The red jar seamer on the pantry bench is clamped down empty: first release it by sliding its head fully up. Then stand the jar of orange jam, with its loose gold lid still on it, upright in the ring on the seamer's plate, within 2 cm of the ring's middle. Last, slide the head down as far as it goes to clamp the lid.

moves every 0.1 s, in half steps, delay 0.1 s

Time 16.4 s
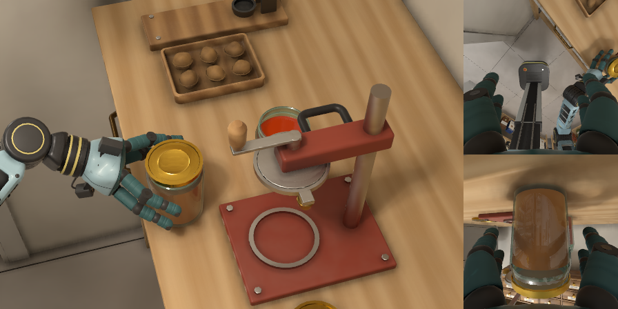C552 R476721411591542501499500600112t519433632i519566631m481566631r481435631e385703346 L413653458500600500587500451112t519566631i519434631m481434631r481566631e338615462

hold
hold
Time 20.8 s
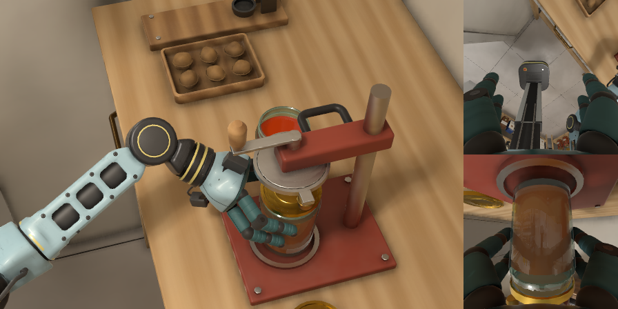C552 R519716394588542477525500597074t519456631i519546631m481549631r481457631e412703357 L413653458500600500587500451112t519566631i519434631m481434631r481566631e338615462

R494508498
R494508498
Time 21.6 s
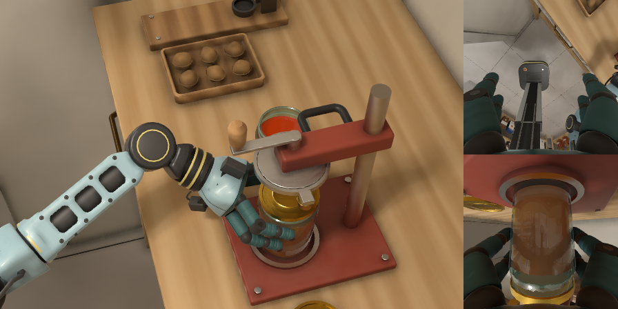C552 R518718393588542477525500597074t519456631i519546631m481549631r481457631e411703357 L413653458500600500587500451112t519566631i519434631m481434631r481566631e338615462

R498498498t500509500i500486500m500485501r500513500
Rt500499500i500501500m500501500r500499500
R498496498t500497500i500503500m500503500r500497500
Rt500495500i500504500m500504500r500495500
R496494500t500485500i500513500m500513500r500484500
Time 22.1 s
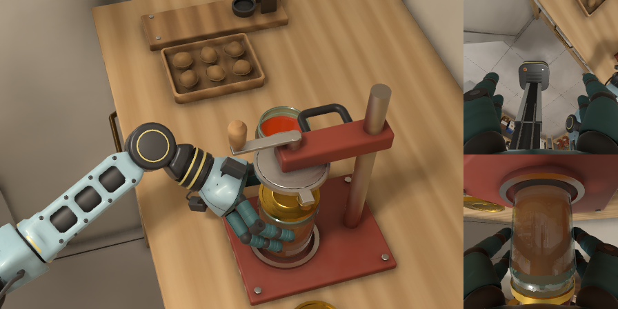C552 R518718393588542477525500597079t519454631i519549631m481552631r481454630e411703357 L413653458500600500587500451112t519566631i519434631m481434631r481566631e338615462

R484492503t500487500i500513500m500513500r500484500
R466490507t500493500i500507500m500505500r500491500
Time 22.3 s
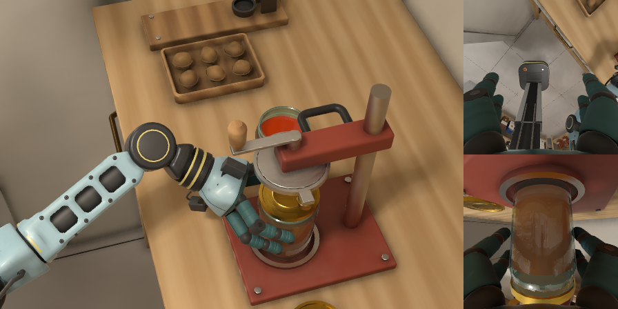C552 R518718393588542477525500597089t519448631i519553631m481557631r481449631e411703357 L413653458500600500587500451112t519566631i519434631m481434631r481566631e338615462

R444488514i500501500m500497500r500498500e470506495
R429486517m500495500e460506496
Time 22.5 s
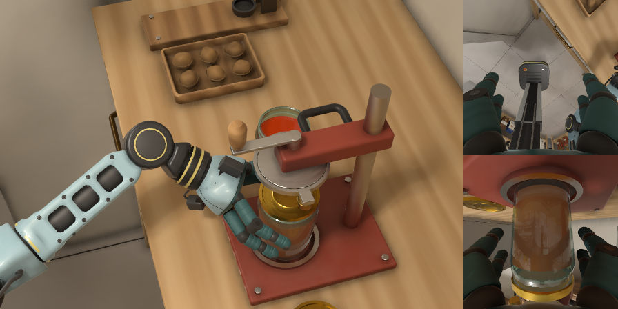C552 R517717394588542477525500597104t519440631i519561631m481564631r481439631e410703357 L413653458500600500587500451112t519566631i519434631m481434631r481566631e338615462

R421486519r500501500e456506496
R421488519r500501500e454506498
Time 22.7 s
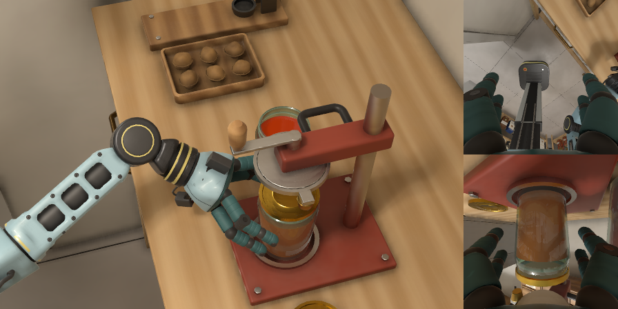C552 R512716395588542478525500597103t519440631i519560631m481560631r481440631e407704357 L413653458500600500587500451112t519566631i519434631m481434631r481566631e338615462

R433490517e462504499
R448492512
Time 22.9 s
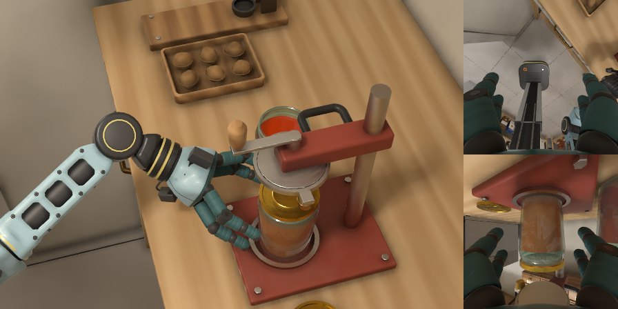C552 R506715397588542478525500597103t519441631i519560631m481559631r481440631e403704356 L413653458500600500587500451112t519566631i519434631m481434631r481566631e338615462

R468494507
hold
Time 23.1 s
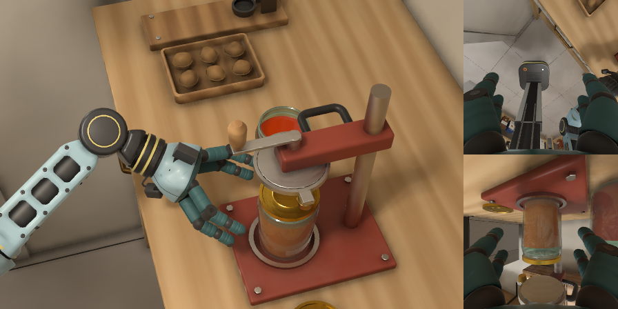C552 R501714398588542478525500597103t519441631i519560631m481559631r481441631e400705356 L413653458500600500587500451112t519566631i519434631m481434631r481566631e338615462

hold
hold
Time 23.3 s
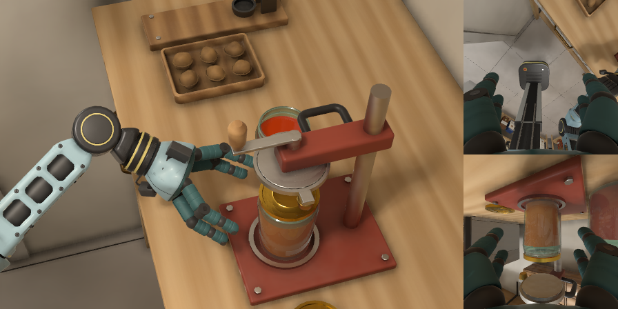C552 R499714398588543477525500597103t519441631i519560631m481559631r481441631e399705356 L413653458500600500587500451112t519566631i519434631m481434631r481566631e338615462

hold
R490482508496500502500t500512500i500489500m500489500r500513500
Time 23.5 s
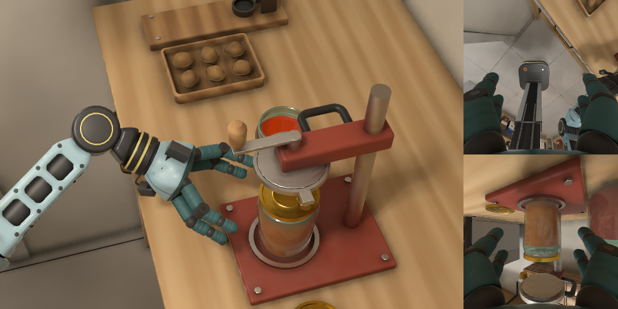C552 R499714398588542477525500597103t519441631i519560631m481559631r481441631e399705356 L413653458500600500587500451112t519566631i519434631m481434631r481566631e338615462

R483462519490498504500
R477438535484494507500t500512500i500489500m500489500r500512500
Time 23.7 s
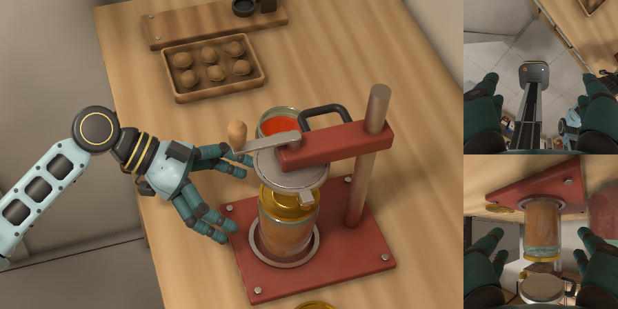C552 R499714398588543477525500597098t519444631i519557632m481557631r481443631e399705356 L413653458500600500587500451112t519566631i519434631m481434631r481566631e338615462

R474418547476492511500t500512500i500490500m500489500r500512500e526496549
R478402559473488515500t500512500i500489500m500489500r500512500e541490567
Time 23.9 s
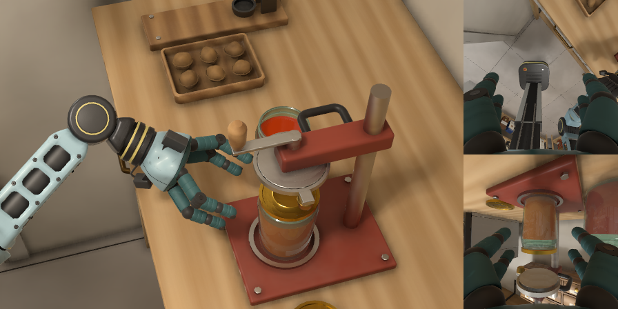C552 R498710401587543477524504597081t519452631i519550632m481549631r481452631e399705358 L413653458500600500587500451112t519566631i519434631m481434631r481566631e338615462

R486390565467484519500t500512500i500490500m500489500r500512500e555482580
R506388562465480521500t500512500i500489500m500489500r500512500e567472586
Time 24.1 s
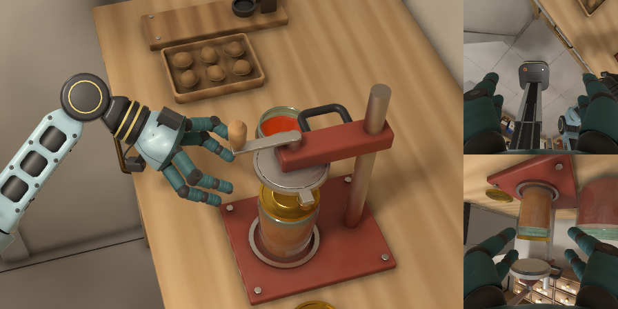C552 R496703405586544476521512597067t519460631i519544632m481543632r481459631e402704363 L413653458500600500587500451112t519566631i519434631m481434631r481566631e338615462

R526390555465478521500t500512500i500489500m500489500r500512500e577464585
R550400542467476521500t500505500i500489500m500488500r500511500e585456577
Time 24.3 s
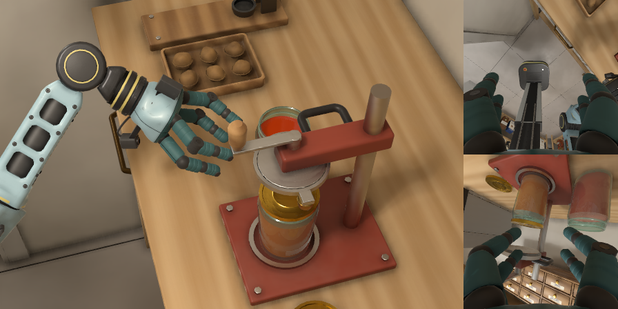C552 R495695410585547476515522596054t519468631i519538632m481537632r481466631e406703369 L413653458500600500587500451112t519566631i519434631m481434631r481566631e338615462

R567410531469474523500t500505500i500489500m500493500r500505500e591450567
R585424517471472523500i500494500m500494500r500504500e592446551
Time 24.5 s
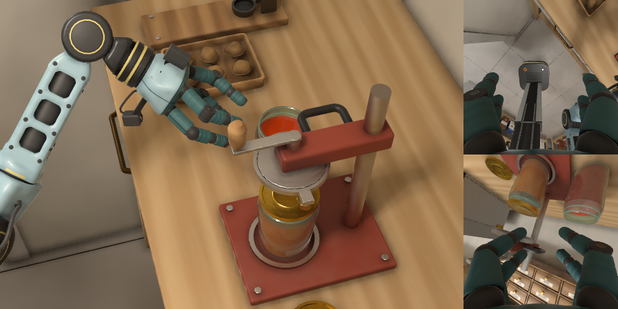C552 R499687414583550476508532594041t519474631i519531632m481530632r481473631e413700376 L413653458500600500587500451112t519566631i519434631m481434631r481566631e338615462

R596438504473470523500t500502500i500497499m500497499e591444537
R606460492477470523500t500506499i500492498m500490498r500510498e579446525
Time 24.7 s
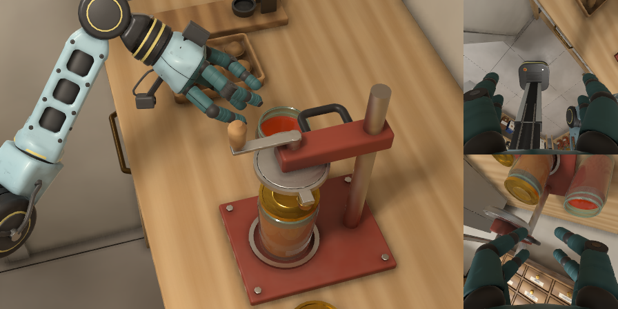C552 R505680416582553478499540591034t519476631i519526632m481527632r481475631e420695381 L413653458500600500587500451112t519566631i519434631m481434631r481566631e338615462

R608480486483470521500t500501500i500498500m500498500r500501500e561450526
R597504482489478514500i500499500e543462516
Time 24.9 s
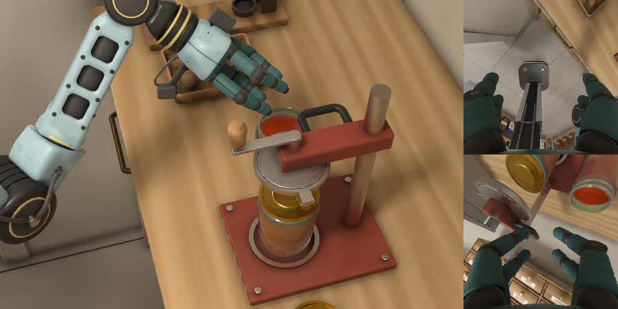C552 R513677417580557480489547588030t519477631i519524631m481523631r481478631e427691383 L413653458500600500587500451112t519566631i519434631m481434631r481566631e338615462

R579520485
R560528488m500501500
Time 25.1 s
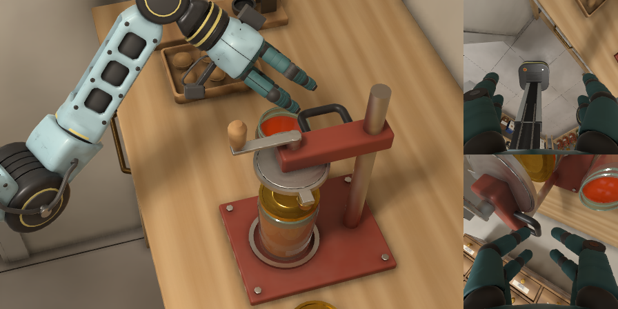C552 R522676415578561483480549585028t519478631i519522631m481522631r481479631e431687385 L413653458500600500587500451112t519566631i519434631m481434631r481566631e338615462

R542528490500496500500
R526520493
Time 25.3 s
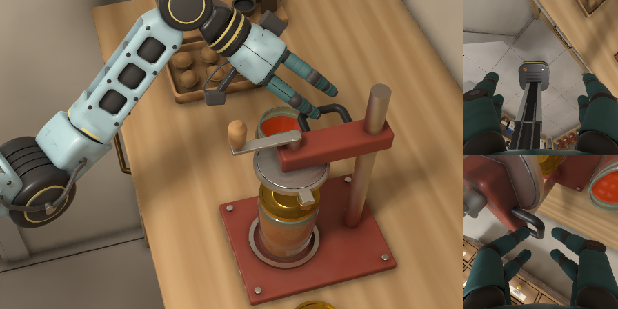C552 R528678414577562484477550584029t519477631i519523631m481523631r481477631e433686385 L413653458500600500587500451112t519566631i519434631m481434631r481566631e338615462

hold
hold
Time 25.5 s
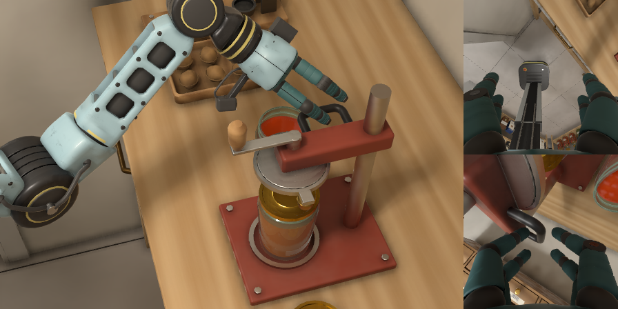C552 R531680414577562485477550583029t519477631i519523631m481523631r481477631e434685385 L413653458500600500587500451112t519566631i519434631m481434631r481566631e338615462

hold
hold
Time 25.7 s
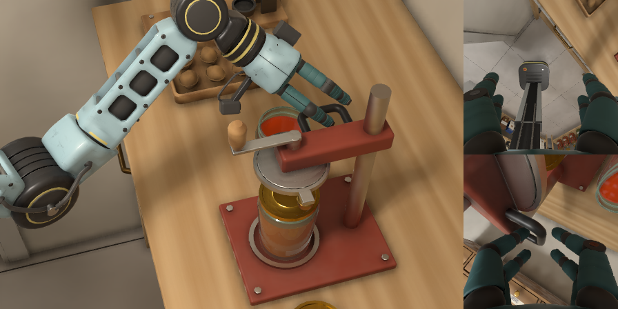C552 R531681414577562485477550583029t519477631i519523631m481523631r481477631e434685384 L413653458500600500587500451112t519566631i519434631m481434631r481566631e338615462

R496500500t500505500i500495500m500495500r500505500
R496502500
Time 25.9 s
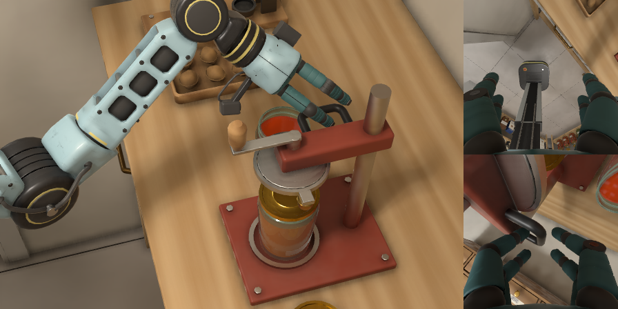C552 R531681414577562485477550583029t519477631i519523631m481523631r481477631e434686384 L413653458500600500587500451112t519566631i519434631m481434631r481566631e338615462

Rt500505500i500495500m500495500r500505500
R496502498t500505500i500495500m500495500r500505500
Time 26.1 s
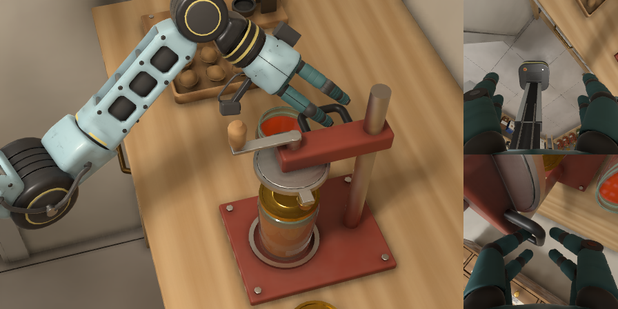C552 R531681414577562485477550583021t519482631i519519631m481519631r481481631e434686384 L413653458500600500587500451112t519566631i519434631m481434631r481566631e338615462

R496502498t500505500i500495500m500495500r500505500
R496502498t500505500i500495500m500495500r500505500
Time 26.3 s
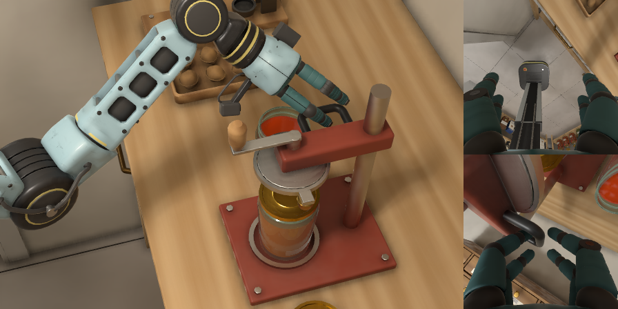C552 R531682414577562485477550583016t519484631i519516631m481517631r481484631e434686384 L413653458500600500587500451112t519566631i519434631m481434631r481566631e338615462

R496508498t500505500i500495500m500495500r500505500
R498516498t500505500i500495500m500495500r500505500
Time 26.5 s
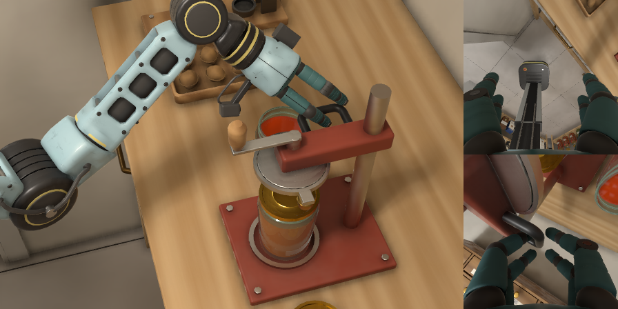C552 R531682414577562485477550583010t519487631i519513631m481514631r481486631e433686384 L413653458500600500587500451112t519566631i519434631m481434631r481566631e338615462

R498530498t500505500i500495500m500495500r500505500
R496540500t500505500i500495500m500495500r500505500
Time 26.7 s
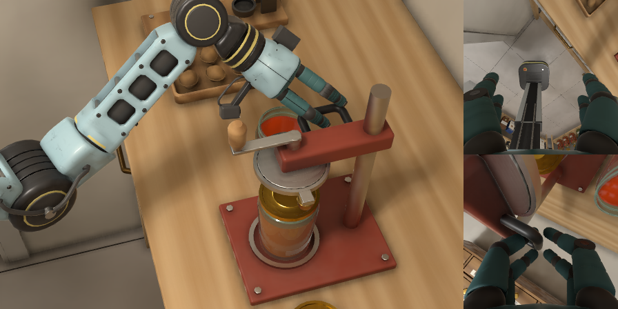C552 R531683414578561485477550584004t519491631i519511631m481511631r481489631e433686384 L413653458500600500587500451112t519566631i519434631m481434631r481566631e338615462

R498552500t500505500i500495500m500495500r500506500e489516486
R498558500500500500500t500501500i500496500m500495500r500507499e489516484
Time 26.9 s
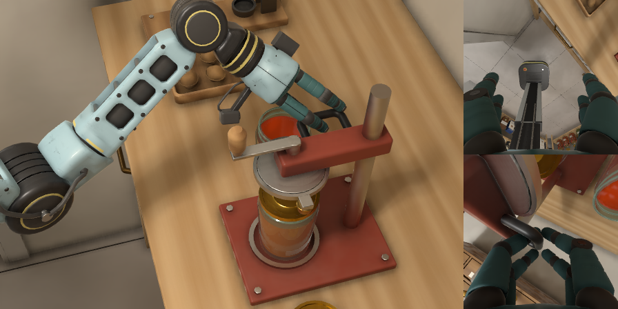C552 R531686414578561485477550583000t519493632i519508631m481508631r481489632e432687383 L413653458500600500587500451112t519566631i519434631m481434631r481566631e338615462

R498556500t500511494i500484492m500485492r500518491e489514484
R496552500t500521486i500470479m500471479r500531478e490512488
